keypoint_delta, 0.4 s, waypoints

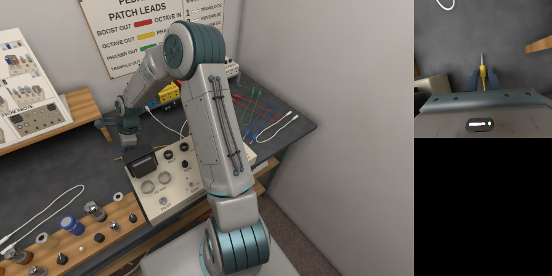R -319 636 467, -32 94 -15, -42 0 91, 23. Base. Head -30 50. Camera 666, 0 76 65, 100 0 0

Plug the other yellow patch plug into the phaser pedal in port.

R501515500 B500500500
